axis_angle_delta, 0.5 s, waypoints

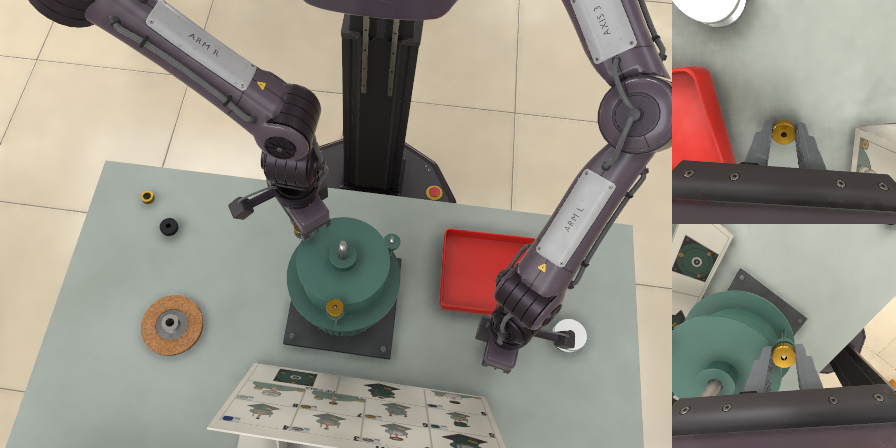R 415 -69 228, 0 0 -100, -74 -67 0, 24. L 512 289 20, 0 0 -100, 99 -16 0, 26. Base. Camera 842 75 1178, -42 -8 -90, -16 99 -2

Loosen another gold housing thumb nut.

right position: 0.0 0.1 0.0; rotation: 0.00 0.00 1.00 63.7; gripper: 1.3
left position: 0.0 0.0 -0.7; rotation: 0.54 -0.83 -0.16 0.3; gripper: 4.4
base: 0.0 0.0 0.0
